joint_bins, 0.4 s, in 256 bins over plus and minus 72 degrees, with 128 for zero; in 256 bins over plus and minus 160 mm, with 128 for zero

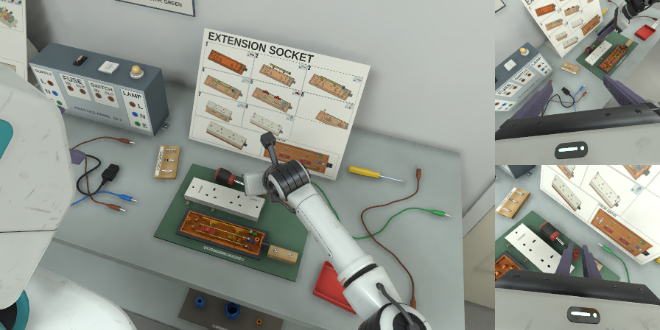R joints 72 45 -76 98 -114 57 20, 607 -140 50, 50 34 -80, 56 -83 0, 22. L joints 64 61 -21 132 -88 97 26, 413 204 266, 52 -39 -76, -61 -80 0, 128. Torso joints 337. Camera 51 -293 821, 59 21 -78, 36 -93 3

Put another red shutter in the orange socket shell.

125 128 127 127 125 125 128 43 128 128 128 128 128 128 128 255 128
